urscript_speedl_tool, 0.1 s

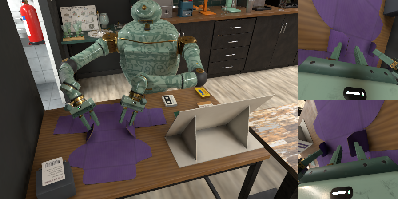R -277 669 792, 45 83 -33, -89 44 -11, 39. L -121 667 813, -36 83 -42, -89 -45 -12, 39. Base. Camera 739, -1 55 83, 100 1 0

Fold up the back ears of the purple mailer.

speedl(in_tool([-0.052, -0.010, 0.127, 0.00, 0.00, 0.00]), a=5) # right
rq_move(165) # right
speedl(in_tool([-0.056, 0.006, 0.121, 0.00, 0.00, 0.00]), a=5) # left
rq_move(165) # left
set_base([0.000, 0.000, 0.00])
